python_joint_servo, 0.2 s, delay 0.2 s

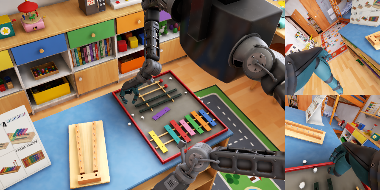R joints -35 60 -38 127 -32 -62 121, 236 -278 69, 14 18 -97, 82 -57 2, 22, tips 15 28 124, 24 65 125, 6 65 125, -10 40 66. L joints 33 83 -62 130 30 -52 67, 429 319 239, 0 0 -100, -100 0 0, 96, tips 15 12 123, 21 -106 124, 4 -106 125, -13 -107 122. Torso joints 509. Camera 716 664 1171, -36 -61 -71, -86 50 1
right.servo_j([-0.605, 1.055, -0.667, 2.220, -0.554, -1.079, 2.115])
right.gripper.move(0.022)
right.move_thumb(0.015, 0.028, 0.124)
right.move_index(0.024, 0.065, 0.125)
right.move_middle(0.006, 0.065, 0.125)
right.move_ring(-0.010, 0.040, 0.066)
left.servo_j([0.569, 1.446, -1.086, 2.272, 0.524, -0.908, 1.166])
left.gripper.move(0.096)
left.move_thumb(0.015, 0.012, 0.123)
left.move_index(0.021, -0.106, 0.124)
left.move_middle(0.004, -0.106, 0.125)
left.move_ring(-0.013, -0.107, 0.122)
torso.move(0.509)

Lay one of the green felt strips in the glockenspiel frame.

right.servo_j([-0.758, 0.748, -0.627, 2.253, -0.686, -1.348, 2.150])
right.gripper.move(0.023)
right.move_index(0.024, 0.066, 0.125)
right.move_middle(0.006, 0.064, 0.125)
right.move_ring(-0.010, 0.040, 0.065)
left.servo_j([0.570, 1.446, -1.085, 2.273, 0.525, -0.909, 1.166])
